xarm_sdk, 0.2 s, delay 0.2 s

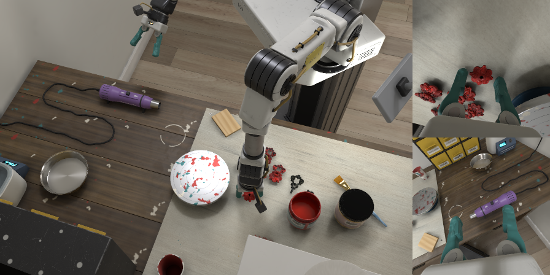R 453 -199 198, 71 41 -58, 50 -87 0, 72. L 362 319 17, 0 0 -100, 91 -42 0, 48. Camera 635 724 1256, -17 -45 -88, -89 45 -6
right.set_servo_cartesian([453.0, -198.6, 198.1, -179.9, -54.9, 29.9])
right.set_gripper_position(850)
left.set_servo_cartesian([362.2, 318.6, 16.5, -180.0, 0.0, 65.0])
left.set_gripper_position(566)

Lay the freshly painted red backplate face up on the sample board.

right.set_servo_cartesian([452.9, -198.9, 198.1, -179.8, -54.9, 29.9])
left.set_servo_cartesian([361.6, 318.1, 16.4, -180.0, 0.0, 65.0])
left.set_gripper_position(460)
